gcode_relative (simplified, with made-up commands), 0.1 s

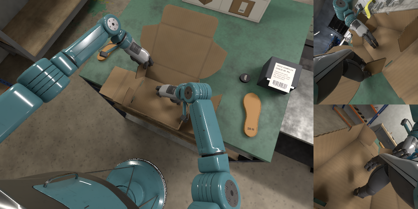R 546 -35 17, 11 1 -99, 6 100 1, 71, tips 15 2 124, 21 89 125, 4 89 125. L 625 124 65, 11 0 -99, -2 100 0, 0, tips 15 -40 124, 21 -51 126, 4 -53 125. Base. Camera 309 -160 707, 26 22 -94, 45 -89 -8

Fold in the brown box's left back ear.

T1 G91 G1 X0.0 Y0.0 Z0.0 A0.0 B0.0 C0.0 S68.3
T2 G91 G1 X-1.1 Y-0.3 Z0.0 A-0.2 B-1.2 C0.2 S0.0
T2 M100 (thumb) 0.1 0.4 0.9
